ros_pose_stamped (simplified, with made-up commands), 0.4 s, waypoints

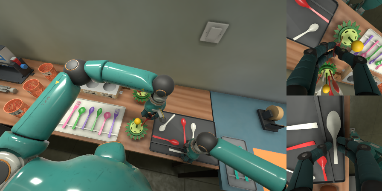R 278 -312 875, 0 1 -100, -100 1 0, 11, tips 0 -14 145, 12 15 147, -12 15 147. L 361 -90 1028, -4 8 -100, -51 86 8, 0, tips 0 6 144, 12 -4 146, -12 -3 146. Base. Camera 105 -93 1588, 54 10 -84, 25 -97 5
right_pose: {position: {x: 0.2782, y: -0.3118, z: 0.8747}, orientation: {x: -0.705, y: 0.710, z: 0.005, w: 0.003}}
right_gripper: {position: 0.0114}
right_thumb: {thumb_x: 0.0000, thumb_y: -0.0136, thumb_z: 0.1446}
right_index: {index_x: 0.0115, index_y: 0.0148, index_z: 0.1468}
right_middle: {middle_x: -0.0115, middle_y: 0.0151, middle_z: 0.1467}
left_pose: {position: {x: 0.3610, y: -0.0897, z: 1.0278}, orientation: {x: 0.263, y: -0.964, z: -0.042, w: 0.008}}
left_gripper: {position: 0.0000}
left_thumb: {thumb_x: 0.0000, thumb_y: 0.0063, thumb_z: 0.1442}
left_index: {index_x: 0.0115, index_y: -0.0040, index_z: 0.1462}
left_middle: {middle_x: -0.0115, middle_y: -0.0030, middle_z: 0.1461}
base: {forward: 0.0000, left: 0.0000, turn_left: 0.000}

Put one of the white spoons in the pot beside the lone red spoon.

right_pose: {position: {x: 0.2790, y: -0.3114, z: 0.8680}, orientation: {x: -0.705, y: 0.710, z: 0.005, w: 0.003}}
right_gripper: {position: 0.0002}
right_thumb: {thumb_x: 0.0000, thumb_y: -0.0076, thumb_z: 0.1438}
right_index: {index_x: 0.0115, index_y: 0.0077, index_z: 0.1456}
right_middle: {middle_x: -0.0115, middle_y: 0.0085, middle_z: 0.1455}
left_pose: {position: {x: 0.3613, y: -0.0898, z: 1.0279}, orientation: {x: 0.263, y: -0.964, z: -0.042, w: 0.008}}
left_thumb: {thumb_x: 0.0000, thumb_y: -0.0128, thumb_z: 0.1331}
left_index: {index_x: 0.0115, index_y: 0.0156, index_z: 0.1362}
left_middle: {middle_x: -0.0115, middle_y: 0.0157, middle_z: 0.1361}
